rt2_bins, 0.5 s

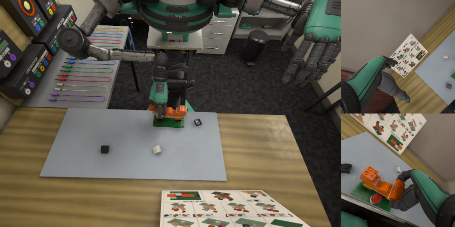R 355 -47 112, 1 -1 -100, 100 -3 1, 57, tips 15 11 124, 24 83 125, 6 83 125, -10 43 56, -22 41 51. L 457 262 486, 0 0 -100, -97 25 0, 96, tips 15 12 123, 21 -106 124, 4 -106 125, -13 -107 122, -28 -104 102. Base. Camera 773 -18 739, -53 1 -85, -3 100 3

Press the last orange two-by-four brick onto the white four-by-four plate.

0 129 129 135 128 128 128 95 126 101 133 129 142 130 128 140 130 128 128 128 128 128 128 128 128 128 128 128 128 0 128 128 128 128 128 128 128 128 128 128 128 128 128 128 128 128 128 128
